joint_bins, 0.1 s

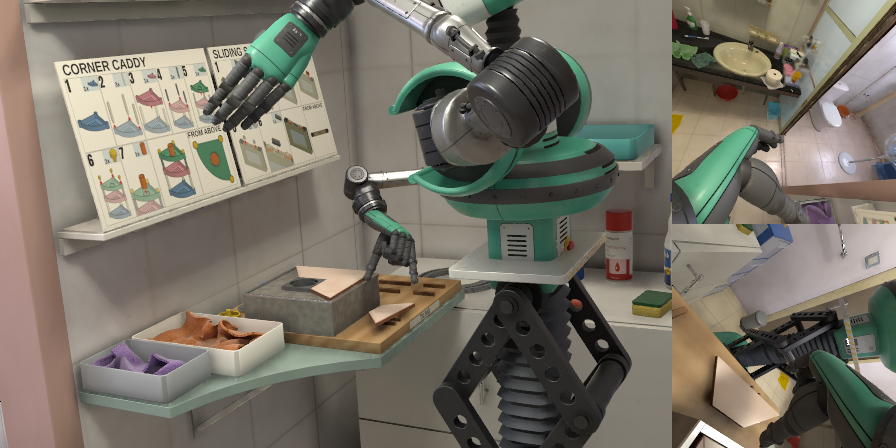R joints 37 49 -50 99 101 -105 -146, 319 -172 962, -2 46 -89, -100 -2 1, 63, tips 15 -6 125, 14 100 126, 6 43 74, -10 40 66, -21 39 60. L joints 77 132 -23 141 103 -89 143, 262 406 1396, 81 -13 -57, 12 -92 38, 96, tips 15 12 123, 21 -106 124, 4 -106 125, -13 -107 122, -28 -104 102. Torso joints 389. Base. Camera -465 1421 1472, 48 -85 -22, -87 -48 -7

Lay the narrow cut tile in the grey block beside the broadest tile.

125 127 127 125 124 132 125 167 128 128 128 128 128 128 128 128 128 128 128 128 128 128 128 128 128 128 128 128 128 128 255 128 128 128 128 128 128 128 128 128 128 128 128 128 128 128 128 128 128 128
